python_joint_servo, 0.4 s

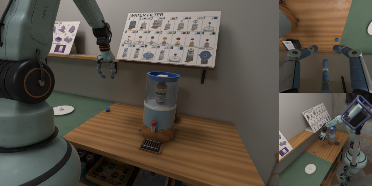R joints -5 12 109 -5 41 -54, 496 33 317, 25 -2 -97, 45 89 9, 48, tips 0 -32 147, 27 16 147, -27 16 147. Torso joints 314. Base. Camera -274 -437 484, 90 32 -29, 35 -94 5
arm.servo_j([-0.091, 0.207, 1.900, -0.083, 0.708, -0.947])
arm.gripper.move(0.048)
arm.move_thumb(0.000, -0.032, 0.147)
arm.move_index(0.027, 0.016, 0.147)
arm.move_middle(-0.027, 0.016, 0.147)
torso.move(0.314)
base.move(0.000, 0.000, 0.000)

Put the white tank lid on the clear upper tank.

arm.servo_j([-0.283, 0.349, 1.848, -0.160, 0.714, -0.696])
arm.move_index(0.028, 0.016, 0.147)
arm.move_middle(-0.028, 0.016, 0.147)
